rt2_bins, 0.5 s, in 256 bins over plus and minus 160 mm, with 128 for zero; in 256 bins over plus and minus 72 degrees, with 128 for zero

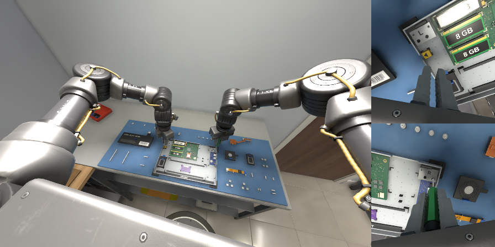R 536 -62 121, 0 0 -100, 48 -88 0, 16. L 481 228 98, -8 7 -99, -62 -79 0, 9. Base. Head 14 48. Camera 127 19 691, 65 16 -74, 24 -97 0

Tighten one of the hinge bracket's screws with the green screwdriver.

0 127 129 128 128 129 234 255 128 128 128 128 128 128 233 128 128 128 128 128
